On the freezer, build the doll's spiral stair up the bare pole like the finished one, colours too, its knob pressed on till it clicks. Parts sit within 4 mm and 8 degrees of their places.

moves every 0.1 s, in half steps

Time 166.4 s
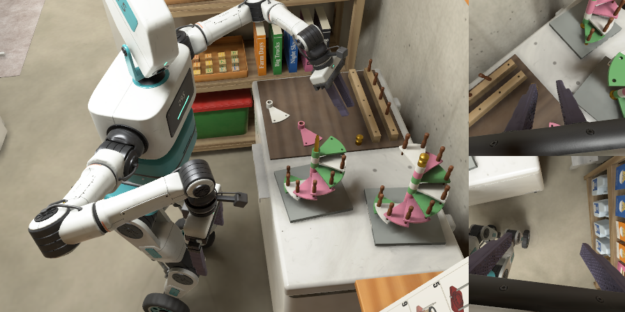C549 R473754395500600500475500403128e402701376 L577767522547584473451500413036e508722603

L582530562498494494500
L580530562496494495500
L578534563496496495500
L579534565498496494500
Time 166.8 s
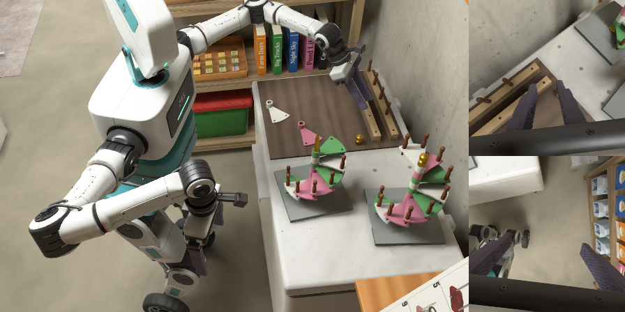C549 R473753395500600500475500403128e402701376 L595774536551582473454500411036e507726606

L577536565498496494500
L573538564498496494500
L569540566498496494500
L558534556498496494500
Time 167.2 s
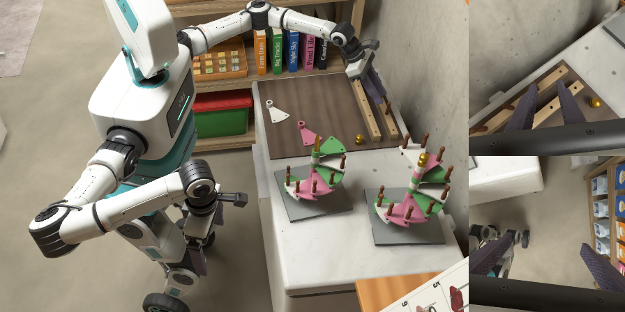C549 R473753395500600500475500403128e402701376 L611783550554580474456500410036e508731604

L538524539
L520512519499498496500
L509504508
hold
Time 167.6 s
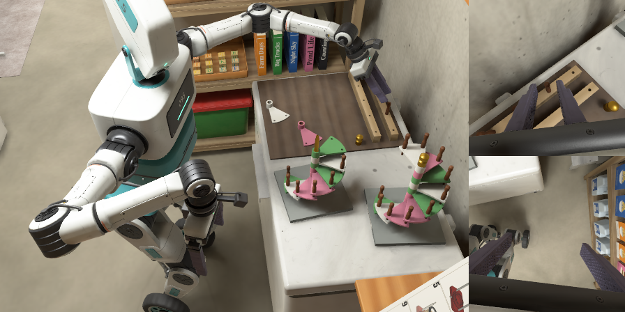C549 R473754395500600500475500403128e402701376 L615785554556579474457500410036e509733603

L500500500
hold
hold
L507512496500500500496
L516526491500500500490
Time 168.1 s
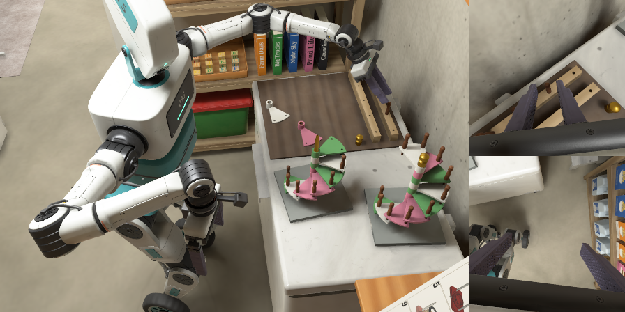C549 R473753395500600500475500403128e402701376 L616787554556579474457500410036e509734603

L518542491
L517548493500500500488
L511544495
L504536499
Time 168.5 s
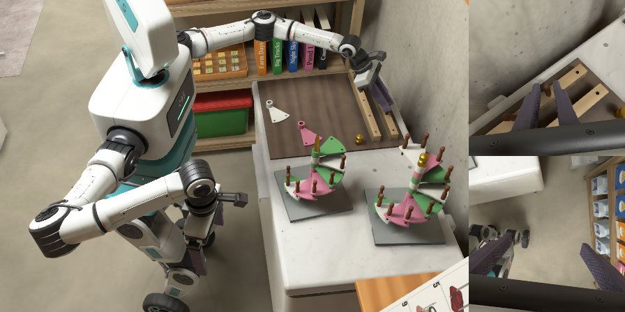C549 R473754395500600500475500403128e402701376 L619797552556579473457500410024e512738598

L500522500
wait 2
L500498500500500500483
hold
L500500500
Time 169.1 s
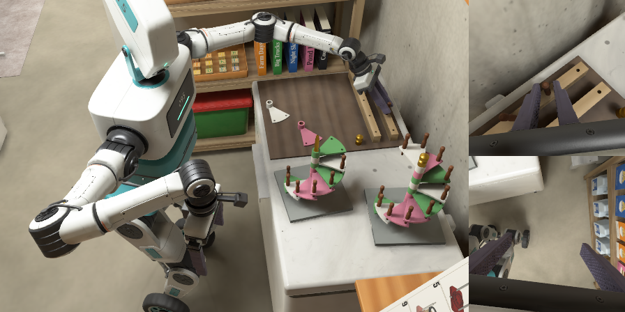C549 R473754395500600500475500403128e402701376 L619798552556579473457500410024e512739598

hold
hold
hold
L500498500
L500486500
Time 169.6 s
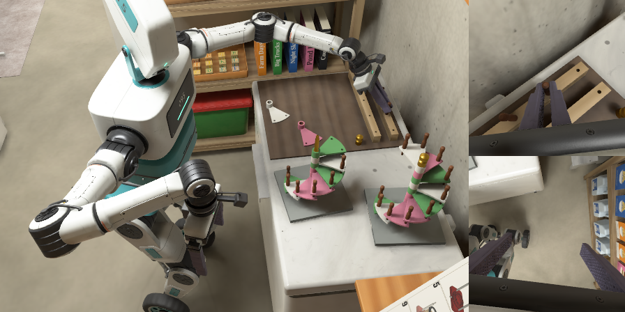C549 R473754395500600500475500403128e402701376 L619798552556579474457500410011e512739598

L500468500
L500452500
L499446498
L495452491500502500500
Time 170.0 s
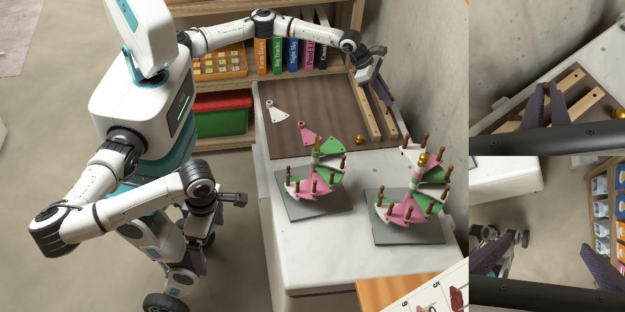C549 R473754395500600500475500403128e402701376 L619789552556579474457500410011e512735598

L486464481501504502500
L470466461500508500500e495480512
L455460438500514500500e494478514
L446456428500520500500e495478510
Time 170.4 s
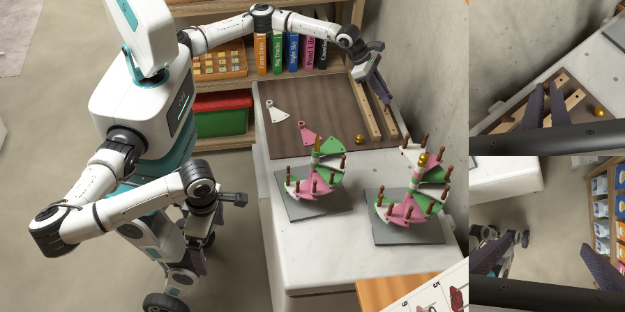C549 R473753395500600500475500403128e402701376 L613781544554579470452500413011e511731600

L444456422501522502500
L444454422501524502500
L444450420498526501500
L444452420498526501500
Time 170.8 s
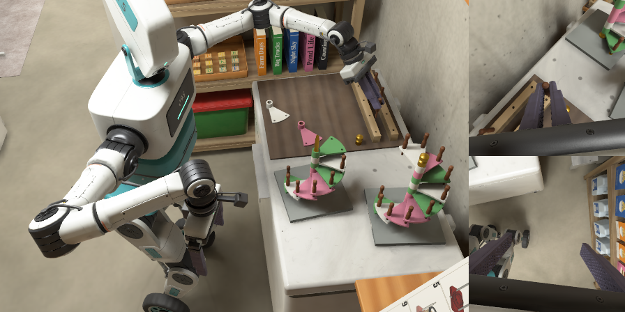C549 R473754395500600500475500403128e402701376 L600770527548579461437500422011e511727600

L446452420500526500500
L444454420501526502500
L442454421499524502500
L442458421498522501500
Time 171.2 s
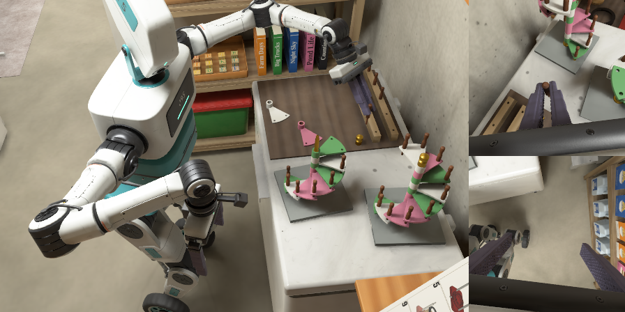C549 R473754395500600500475500403128e402701376 L588760510539579453423500436011e512723596

L442460421500522500500
L439462420499520502500e510476468
L439466420499520502500
L443470425498518501500
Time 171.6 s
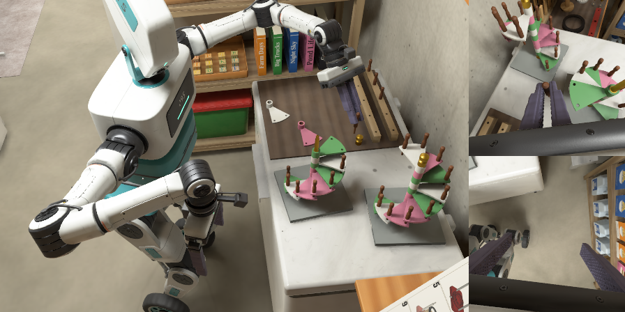C549 R473754395500600500475500403128e402701376 L575752492531579447414499448011e515719589

L448476434498514501500
L461490453499510502500
L480506473
L493520490
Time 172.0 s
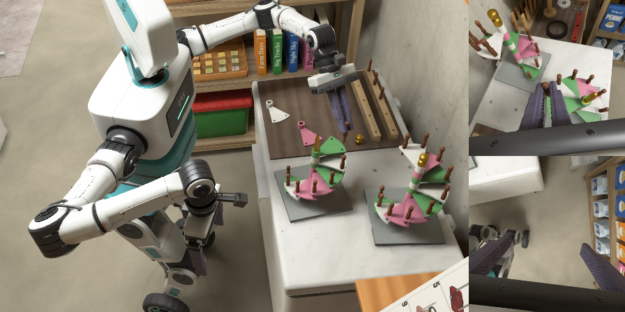C549 R473754395500600500475500403128e402701376 L566749481526579444411498455011e516717583

L498526499
L501518502
hold
hold
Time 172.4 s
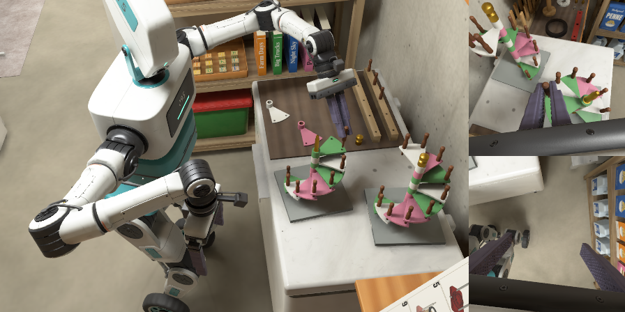C549 R473754395500600500475500403128e402701376 L566753481526579444411498455011e516719584

hold
L500502500500500500506
L500506500
L499512498
L499512498
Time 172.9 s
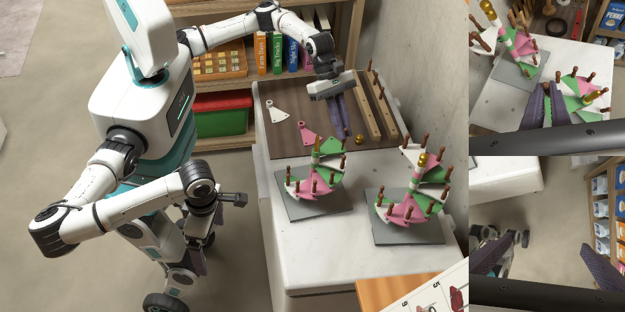C549 R473754395500600500475500403128e402701376 L566755481526579444411498455012e516720584

L500512500
L500510500
L500510500
L500510500
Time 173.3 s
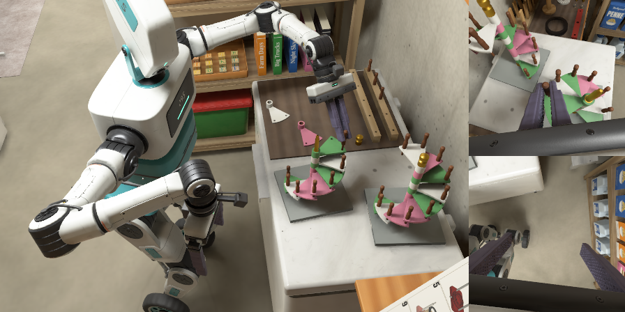C549 R473754395500600500475500403128e402701376 L566757481526579444411498455012e516721585

L500512500
L500512500
L501512502
L501512502
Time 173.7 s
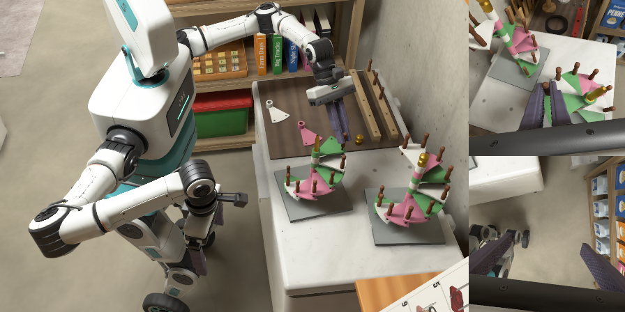C549 R473754395500600500475500403128e402701376 L566760481526579444411498455012e516722585

L500512500
L500510500
L500510500
L500512500
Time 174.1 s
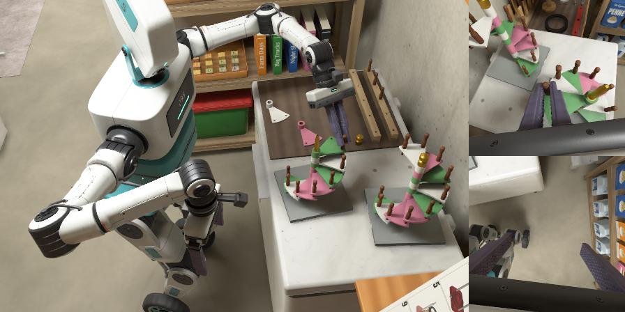C549 R473754395500600500475500403128e402701376 L566762481526579444411498455012e517723585

L500512500
L500508500
hold
hold
L500502500500500500513
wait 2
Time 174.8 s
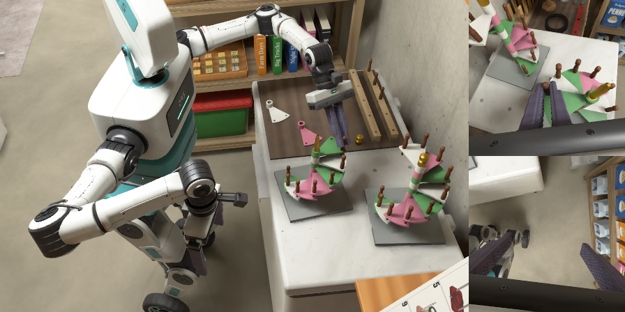C549 R473754395500600500475500403128e402701376 L566763481526579444411498455012e516724586

hold
hold
hold
hold
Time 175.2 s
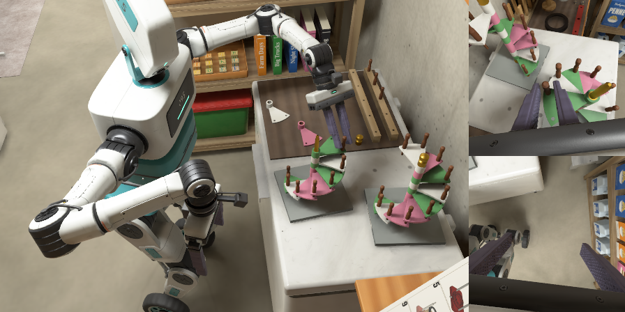C549 R473754395500600500475500403128e402701376 L566763481526579444411498455025e517724586

hold
hold
L499484502
L496466507500500500503
L493448512
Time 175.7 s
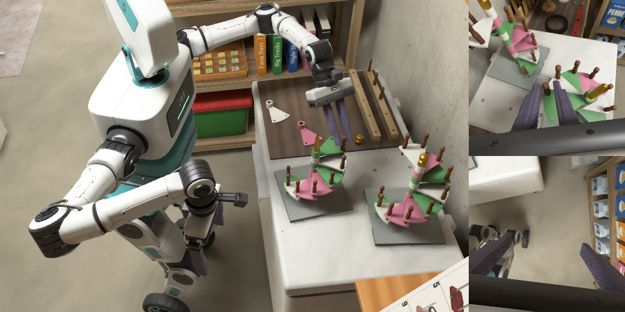C549 R473754395500600500475500403128e402701376 L566760482526579444411498455025e516722586

L492442515500502500504
L493460519501506502500
L491488527502510501500
L484514546504518501500
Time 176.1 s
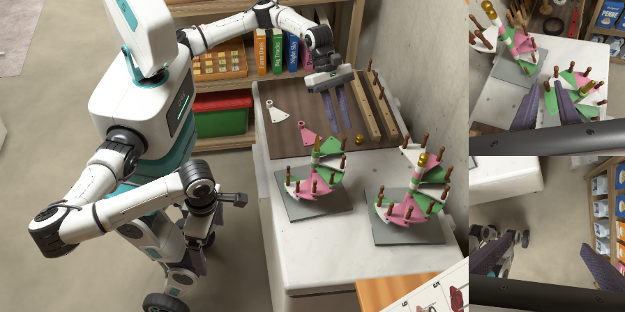C549 R473754395500600500475500403128e402701376 L564752486524579444409498459029e515720589

L478532567505528503503
L476542576505534503500
L475548578507536502500e477522550
L472550577507538502500
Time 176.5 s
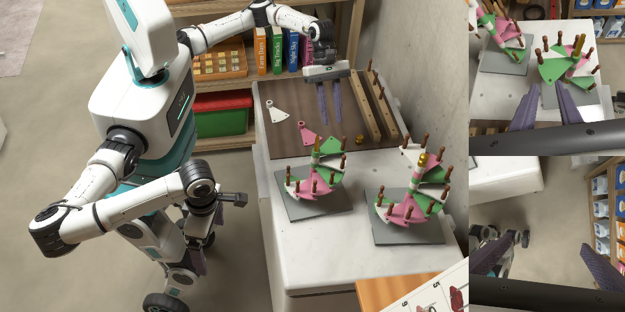C549 R473754395500600500475500403128e402701376 L559760502509582443402498481032e511725600

L472552577506538500505
L474554576508536500500
L475556574508536500504
L475560574508538500500
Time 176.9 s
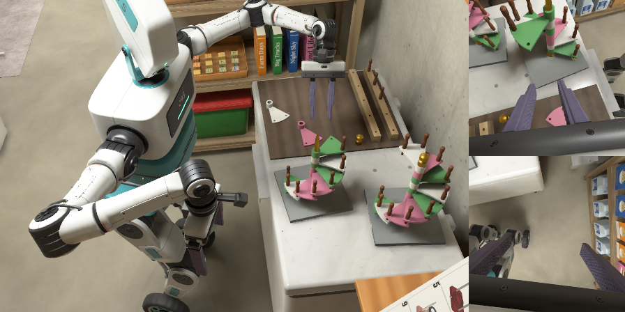C549 R473753395500600500475500403128e402701376 L553772519494584447400498509041e506730608

L473564574508538498504
L473566574508536498500
L474568576510536497504
L474570576509534495500
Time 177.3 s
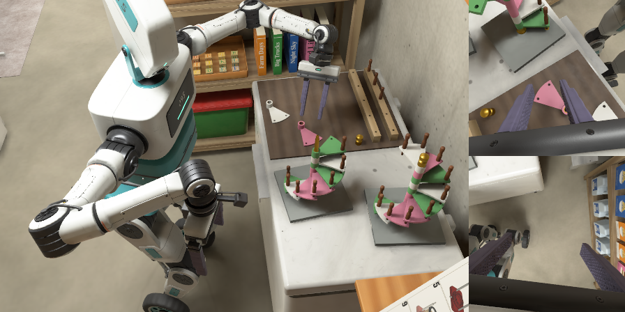C549 R473753395500600500475500403128e402701376 L547786535482588455407499536049e502735613

L475564572507532496500
L481548557505524496500
L488530539503514497500
L495514518
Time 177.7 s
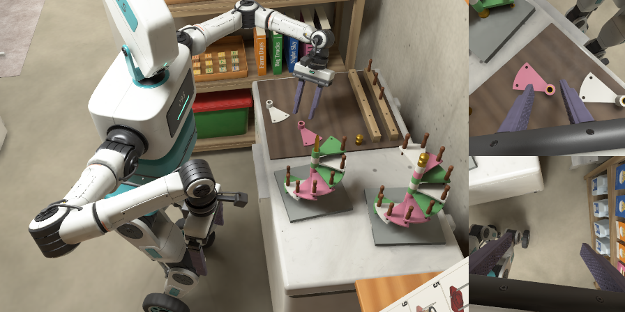C549 R473753395500600500475500403128e402701376 L543797548477590462415500552049e498738617

hold
L500500500
hold
L499502498502500499496
L499510496
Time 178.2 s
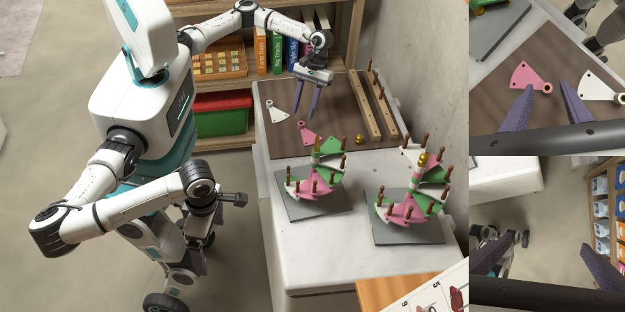C549 R473753395500600500475500403128e402701376 L543798548477590463415500552049e497738618

L496522493500500500489
L493538491
L493546491
L496540495
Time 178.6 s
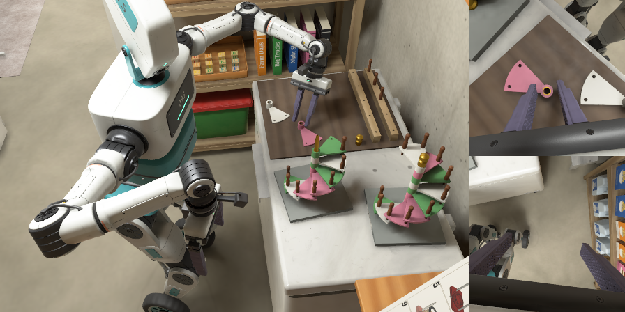C549 R473754395500600500475500403128e402701376 L542806546477590463415500552038e498740617

L499530498e503500497
L500516500e500498500
L500504500500500500477
L500502500500500500500
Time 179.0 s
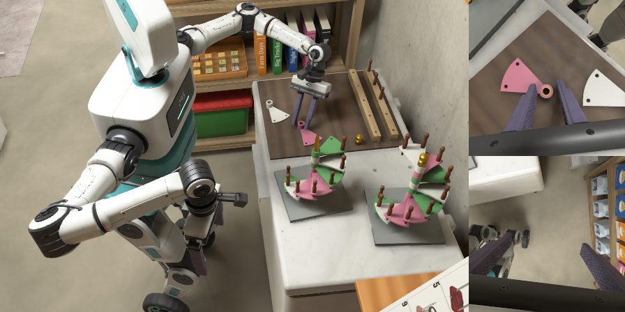C549 R473753395500600500475500403128e402701376 L542809546477590463415500552038e498741617

hold
hold
hold
hold
L500496500
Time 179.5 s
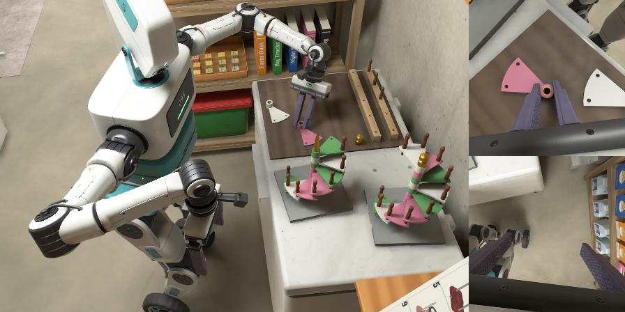C549 R473754395500600500475500403128e402701376 L542809546477590463415500552023e498741617

L500484500
L500470500
L499464498500498500500
L502464491500492500500
